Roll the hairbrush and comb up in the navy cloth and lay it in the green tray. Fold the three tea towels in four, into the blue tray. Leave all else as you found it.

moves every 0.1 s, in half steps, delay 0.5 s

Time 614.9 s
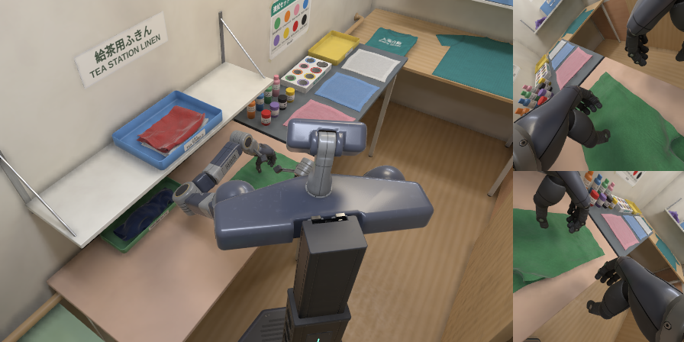C546 R544799518501600500514500599046t515516624i521577625m504577625r487578622l473579609e605788470 L510799545500600500423500436046t515484624i521423625m504423625r487423621l472420609e443762469

R495504502 L495504502
R492510508 L493510506
R489516515 L491516511
R485520520500498500500 L487518516500498500500
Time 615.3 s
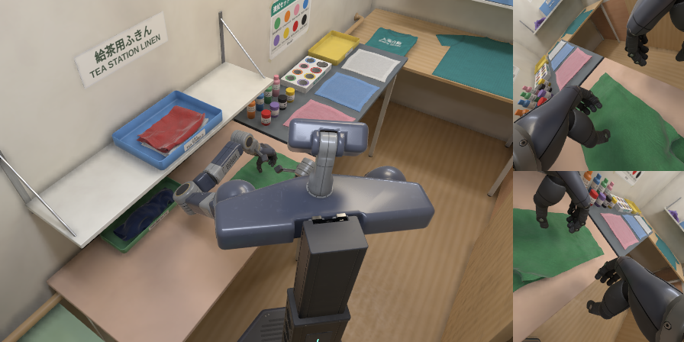C546 R545799518500600500514500599046t515516624i521577625m504577625r487578622l473579609e605788470 L511799545500600501423500437046t515484624i521423625m504423625r487423621l472420609e443762469

R482520523 L484520517
R480518522 L482520518
R480516522 L480516518
R480514522501498503500 L480514518500498500500
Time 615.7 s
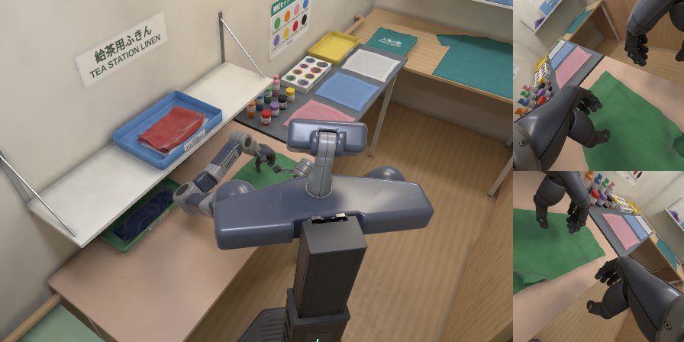C546 R543801520501600500514500599046t515516624i521577625m504577625r487578622l473579609e604788470 L509801546500600501423500437046t515484624i521423625m504423625r487423621l472420609e444762469

R477512523 L481512520
R477512523 L481510520
R477508525 L479508519
R475504524500498500500 L479504519500498500500
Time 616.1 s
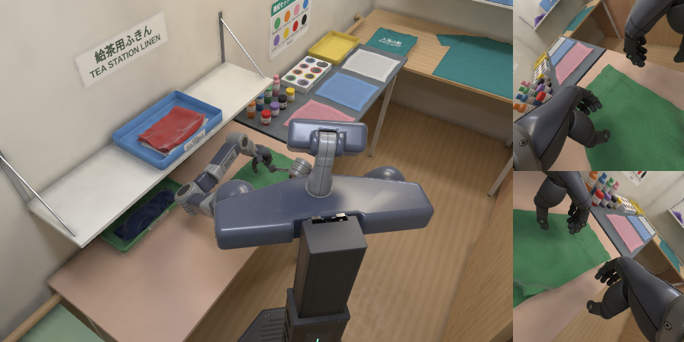C546 R538806527501600500512500599046t515516624i521577625m504577625r487578622l473579609e602786473 L505806551500600500423500436046t515484624i521423625m504423625r487423621l472420609e445763470

R475504524 L479504519
R478506521 L479506519
R482510517 L483510515
R487516510e494492510 L487514510
